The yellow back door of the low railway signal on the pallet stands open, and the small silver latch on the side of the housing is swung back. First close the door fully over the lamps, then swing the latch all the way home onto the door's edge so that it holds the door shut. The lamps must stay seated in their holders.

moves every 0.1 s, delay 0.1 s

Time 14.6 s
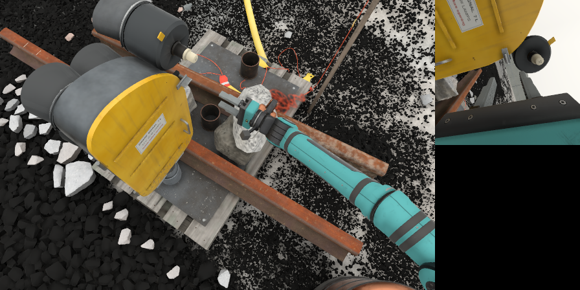C569 R499717372416500554503400505050

done
